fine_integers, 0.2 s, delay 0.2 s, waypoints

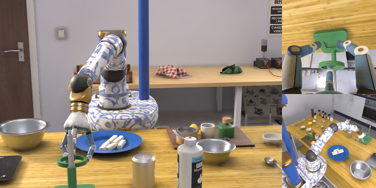R 774 -134 93, 51 -8 -85, 56 79 26, 56, tips 0 -30 146, 25 15 146, -42 28 149. Base. Camera 2167 -22 641, -97 7 -24, 7 100 -1
77373,-13449,9317,8648,24508,1296,5649,0,-2956,14634,2500,1481,14635,-4189,2752,14947,0,0,0

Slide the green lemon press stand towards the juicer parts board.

72075,-11686,9904,10437,24571,751,3844,0,-3051,14626,2527,1502,14644,-1044,202,13802,-31,-30,-7
